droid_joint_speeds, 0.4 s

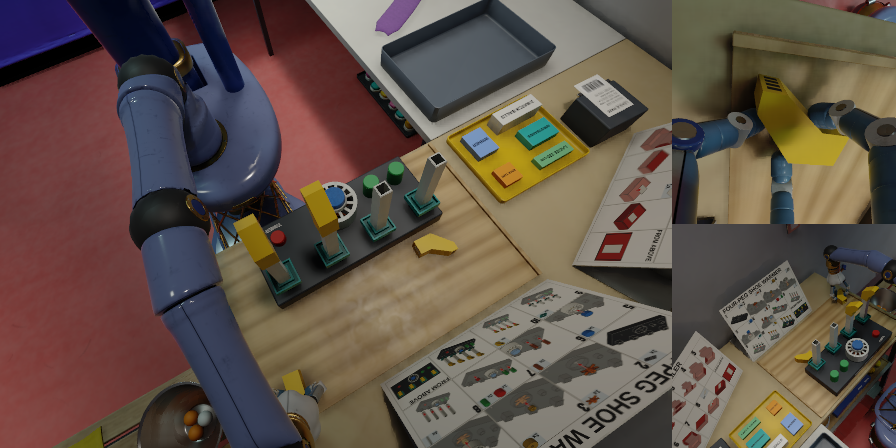R joints 8 74 17 33 -17 86 -158, 657 -36 35, -22 0 -98, -92 34 21, 37, tips 0 -23 145, 26 14 146, -24 11 145. Torso joints 520. Base. Camera 659 95 726, -37 14 -92, 48 87 -6

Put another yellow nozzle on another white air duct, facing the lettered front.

[0.00, -0.07, 0.01, 0.03, 0.01, 0.05, 0.00, 0.85, 0.000, -0.006, 0.005, 0.004, 0.004, 0.003, -0.002, 0.006, 0.003, 0.000, 0.000, 0.000, 0.000]
